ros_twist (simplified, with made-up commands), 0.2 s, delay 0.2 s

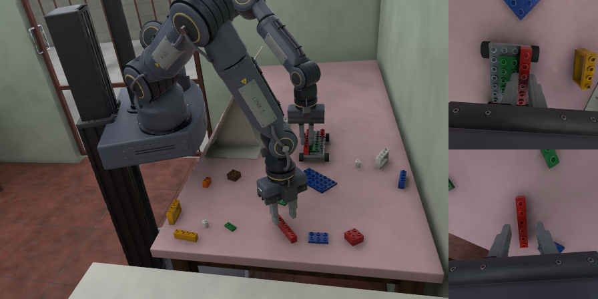R 333 -441 786, 0 0 -100, 96 29 0, 38. L 486 -113 797, -1 0 -100, -94 33 1, 15. Base. Camera 198 -1153 1417, 2 87 -50, 99 -10 -14

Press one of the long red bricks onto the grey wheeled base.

right_twist: {linear: {x: -0.001, y: -0.007, z: -0.025}, angular: {x: -0.02, y: -0.03, z: -0.09}}
right_gripper: {position: 0.038}
left_twist: {linear: {x: -0.002, y: -0.003, z: 0.021}, angular: {x: 0.00, y: 0.00, z: 0.00}}
left_gripper: {position: 0.000}
cmd_vel: {linear: {x: 0.000, y: 0.000}, angular: {z: 0.00}}
